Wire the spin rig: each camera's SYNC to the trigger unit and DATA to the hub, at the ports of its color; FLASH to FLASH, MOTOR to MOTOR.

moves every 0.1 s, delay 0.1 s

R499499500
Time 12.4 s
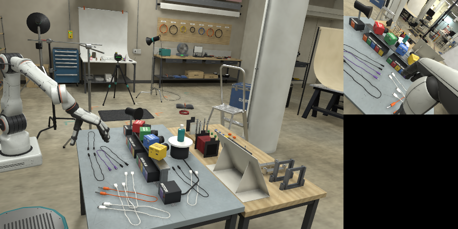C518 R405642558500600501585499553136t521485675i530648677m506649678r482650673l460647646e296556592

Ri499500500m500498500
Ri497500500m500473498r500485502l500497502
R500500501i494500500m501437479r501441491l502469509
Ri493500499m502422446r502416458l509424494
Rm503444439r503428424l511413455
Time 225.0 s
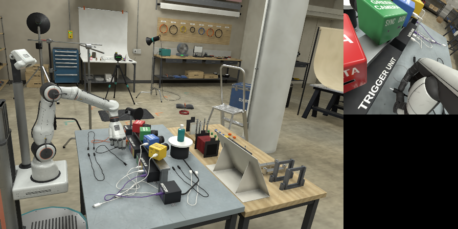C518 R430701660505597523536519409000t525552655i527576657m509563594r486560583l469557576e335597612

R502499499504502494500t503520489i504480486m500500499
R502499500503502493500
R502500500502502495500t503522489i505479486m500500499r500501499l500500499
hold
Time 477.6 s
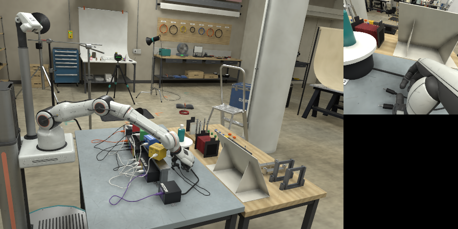C518 R531703610482591537597510521000t525550653i526582655m509562604r486557592l470556583e416606592

R498510503t500505499i500495499m500500499r500500499l501500499
R499508501t499495503i499506503m500500503r500500502l501500502
R499506500r500500501
R499502500i499504502
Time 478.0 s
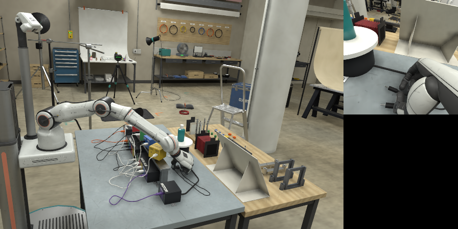C518 R531708611482591537597510521001t524550654i526583656m509562605r486557593l470556584e417608592

hold
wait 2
Rt500506500i500496500
hold
Ri500496500
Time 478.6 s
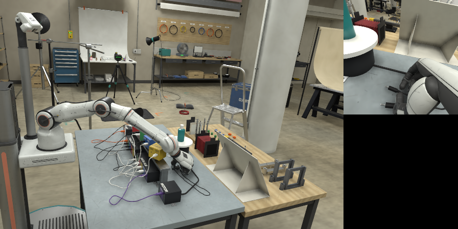C518 R531708611483591537597510521000t524553654i526581656m509561606r486557594l470556584e417607592

Rt500503500i500495500
Rt500503500
Rt500503500i500495500
Rt500504500i500496500
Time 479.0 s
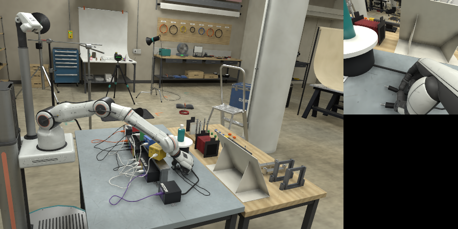C518 R531708611483591537597510521000t524556655i526578657m509561606r486557594l470556584e417608592

Rt501503498i501496498m500500499r500500499
Rt501504498i501495498m500500498r500500498l500500498
Rm500500497r500500497
Ri501495498m500500497r500501497l500500497
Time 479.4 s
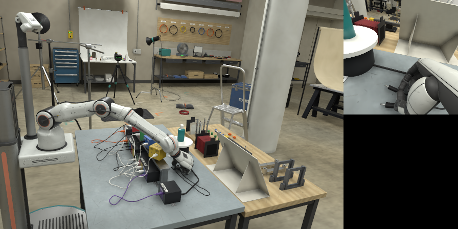C518 R531708611483591537597510521000t524557655i526576657m509561604r486557592l470556583e417608592

Rt501505497i501495497m500500496r500501497l500500497
Rt501506497i501494497m500500496r500501496l500501497
R499495500m500500496r500501496l500501497
R499487500t501507496i501493496m500500496r500501496l500501497
